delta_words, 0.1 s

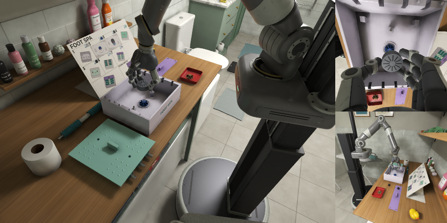R -79 584 791, -8 100 3, -86 -8 50, 52, tips 0 -36 175, 30 28 176, 0 40 178, -30 28 177. Base. Camera 731, 4 69 72, 100 -6 0

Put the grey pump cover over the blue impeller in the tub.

R down 7 tipaway 0 close 15t500508498i500500500m500485497r500500500 B500500500
